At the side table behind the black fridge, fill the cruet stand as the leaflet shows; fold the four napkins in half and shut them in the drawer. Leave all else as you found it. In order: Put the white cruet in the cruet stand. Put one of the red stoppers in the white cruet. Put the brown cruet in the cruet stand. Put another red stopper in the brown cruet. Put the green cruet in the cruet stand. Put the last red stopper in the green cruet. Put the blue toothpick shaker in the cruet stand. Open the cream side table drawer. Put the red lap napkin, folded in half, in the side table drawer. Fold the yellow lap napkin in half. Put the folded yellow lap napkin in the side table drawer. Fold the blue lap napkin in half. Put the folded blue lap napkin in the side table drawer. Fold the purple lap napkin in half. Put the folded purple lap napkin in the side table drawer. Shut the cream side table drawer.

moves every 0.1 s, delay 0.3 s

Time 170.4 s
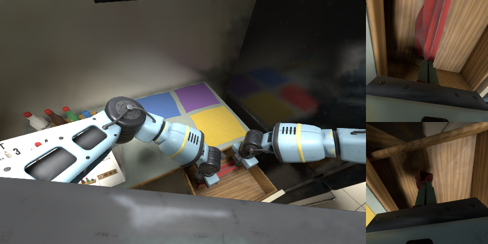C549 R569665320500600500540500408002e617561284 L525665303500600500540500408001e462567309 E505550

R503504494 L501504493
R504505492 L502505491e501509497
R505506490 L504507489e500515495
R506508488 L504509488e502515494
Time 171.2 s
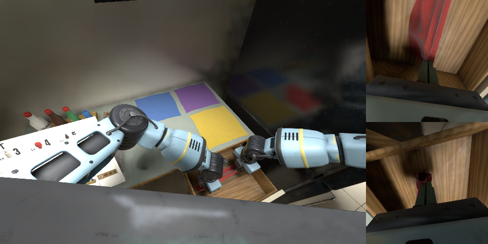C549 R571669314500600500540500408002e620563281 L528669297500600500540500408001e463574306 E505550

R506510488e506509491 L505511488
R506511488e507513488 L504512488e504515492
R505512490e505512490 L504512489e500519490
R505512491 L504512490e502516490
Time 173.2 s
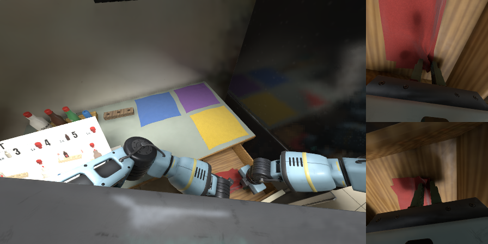C549 R578684300500600500540500408030e624573273 L533684282500600500540500408030e467592295 E505550

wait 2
R500497500 L500496500
R500492500 L500492500
R499485500 L500486500
R499480500 L500480500
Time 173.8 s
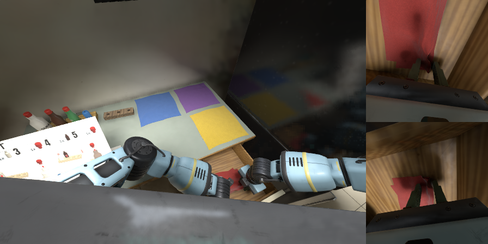C549 R577684300500600500540500408030e624572273 L534684282500600500540500408030e467591295 E505550

R499475500 L501474500
R499471501 L501471501
R498470502 L500470503
R498470504 L498470505e495481513
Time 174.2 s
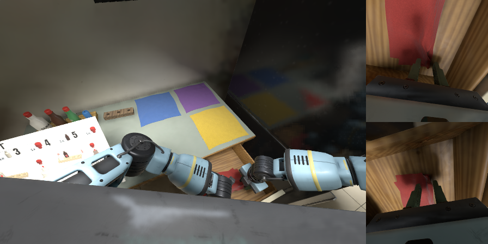C549 R577677300500600500540500408030e627567271 L534677282500600500540500408030e466587298 E505550

R497470506 L497469507
R496470508e503483502 L496469508
R496470508e502483502 L496470508
R497471507e502485501 L496471507
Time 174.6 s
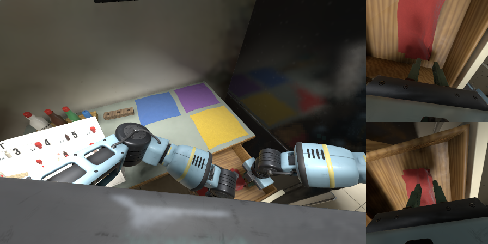C549 R577663301500600500540500408030e630561270 L533663284500600500540500408030e464580304 E505550

R497474506 L498474506
R498479505 L497480505
R498485505 L498485505
R498491503 L499490503
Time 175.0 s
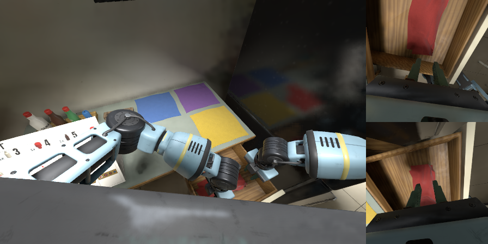C549 R575650304500600500540500408030e632554270 L532650287500600500540500409030e460573308 E505550

R499495501
hold
L500500500
hold
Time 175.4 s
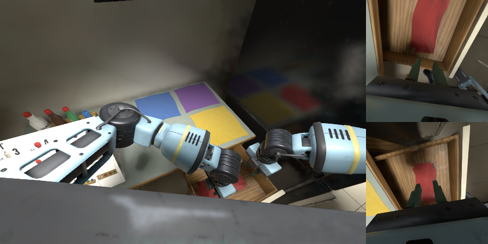C549 R574644306500600500540500408030e632551270 L531644289500600500541500409030e459570309 E505550

hold
R498499502 L499497503
R497496505 L497493507
R495492510 L494489513500501500500
R492490513 L492485518
R490487516 L491480523
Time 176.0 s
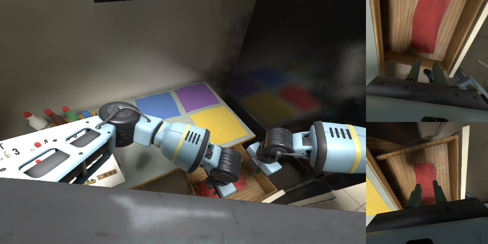C549 R574644306500600500540500408030e631551270 L531643290500600500540500409030e458569310 E505550

R489485518 L490477527500500500503e485481507
R488484520 L491479531501500499500
R487484520 L493484534501500498510
R488485519 L497492537502500496500
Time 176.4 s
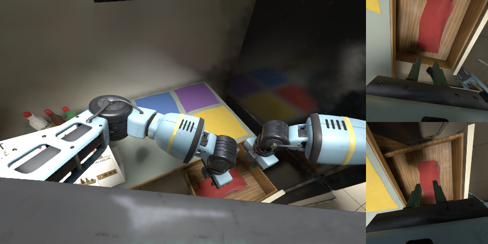C549 R570639312500600500540500408030e628549275 L527636298500600500540500408030e452563312 E505550

R489484520 L501498539503500494509
R490485521 L503502540504500492500
R492487523500500500503 L503503540504500492509e490501501
R494489525 L503503540503500492500e493501500
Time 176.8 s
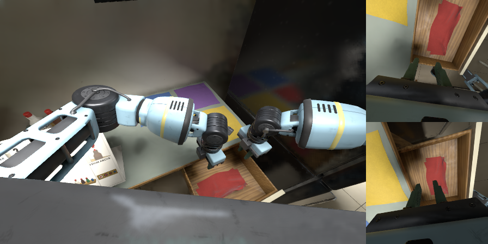C549 R565632321500600500540500408030e623547281 L525630314505600502540500408048e446560314 E505550

R497490526500500500503 L504503540503500492508e494504499
R499492527 L504504540504500492500e496506499
R501494526500500500503 L503504540504500492509e498506499
R502494527 L503502540504499492500
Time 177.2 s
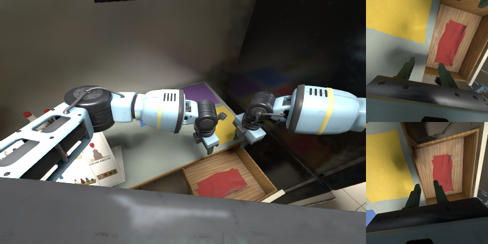C549 R562626332500600500540500408036e617545286 L526631332516598507539500408066e443562314 E505550

R502494527501500500503 L504502540503499492508
R502495527 L504504539503500492500
R502494527500500500503 L504505539504500493506
R501494527 L503512534504500494500
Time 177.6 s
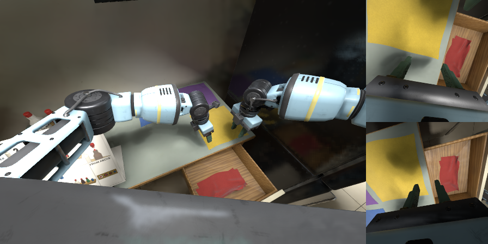C549 R562623344500600500540500408042e612545290 L527633349528595512540500408083e443565313 E505550

R501495527 L503520526503500495500
R502495524 L501526514501500497500
R502496519501500499503 L501525505
R501497513 L501520500
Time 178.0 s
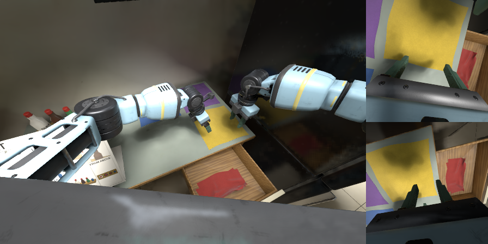C549 R562621355500600499540500408045e604546295 L528637365537592516539500408090e449570311 E505550

R500498509 L501513500501499500500
L500507500
hold
hold
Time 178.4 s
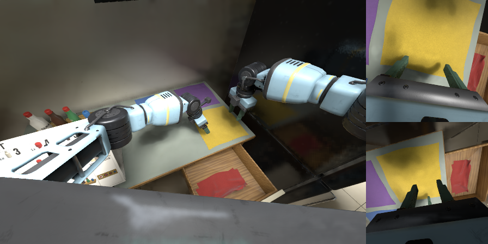C549 R563619363501600500540500408048e599546297 L529647367538591516539500408090e453575309 E505550

hold
Le499493503
L500500499e501487505
Le502485505
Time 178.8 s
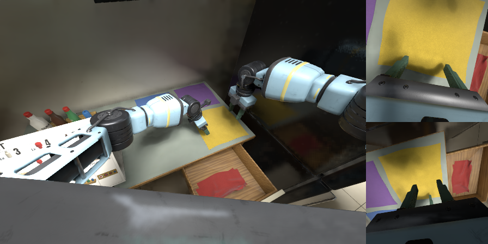C549 R563619364501600500540500408048e599547297 L529648367538591517540500408090e453576309 E505550

Le504484505
R500501500 L500501499e505485505
Le505485504
Le506486503
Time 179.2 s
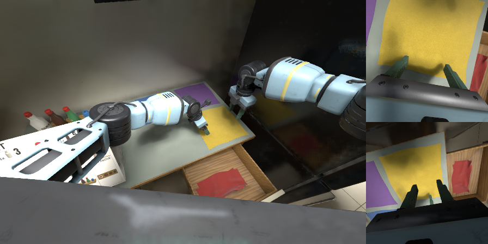C549 R563619364501600500540500408048e599547297 L529648367538591517540501408090e454569311 E505550

L500501500499500500500e508487502
Re499497501 Le508487501
L499500500e508488501
Le508488500
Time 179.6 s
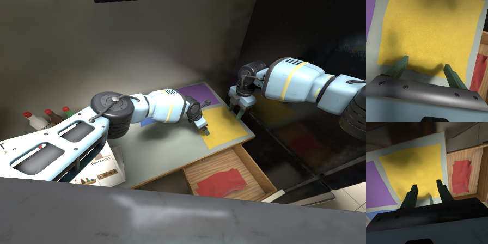C549 R563619364501600500540500408048e599546297 L529648367539591517540500408090e456563312 E505550

Le509489499
L500501499e509490499
L500501500e509491499
Le507494499
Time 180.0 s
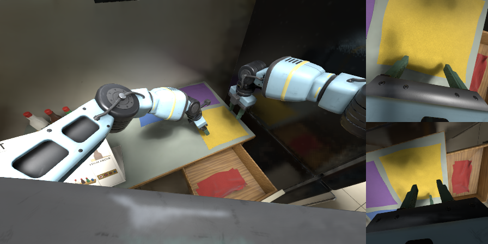C549 R563619364501600500540500408048e599546298 L529648367539591517540500408090e460558312 E505550

hold
hold
hold
hold
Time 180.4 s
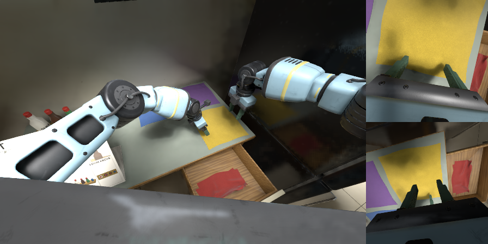C549 R563619364501600500540500408048e599546297 L529648367539591517540500408090e462555312 E505550

L500500500
hold
L500502500
L500503500
L500503500
L500502500
L500503500
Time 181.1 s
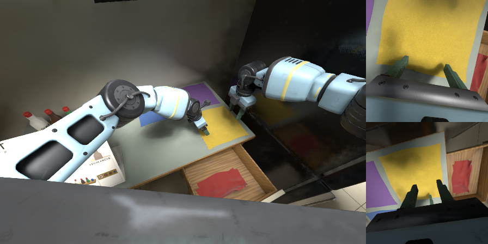C549 R563619364501600500540500408048e599546298 L529648367539591517540500408090e463556311 E505550

L500503500
L500503500
L500503500
L500503500
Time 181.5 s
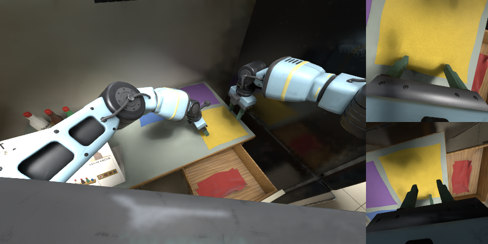C549 R563619364501600500540500408048e599546298 L529649367539591517540500408090e463557311 E505550

L500502500
L500503500
hold
hold
